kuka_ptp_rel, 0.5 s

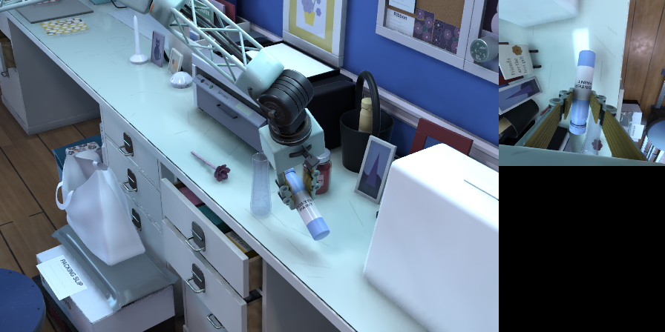R joints 61 67 57 27 59 -149, 645 -833 874, 33 20 -92, -92 30 -27, 41. Torso joints 178. Base. Camera -301 -1823 1763, 54 67 -51, 78 -63 -1

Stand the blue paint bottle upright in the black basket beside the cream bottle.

PTP_REL {A1 4.64, A2 3.63, A3 -3.54, A4 15.08, A5 8.55, A6 3.41}
GRIP(36.9)
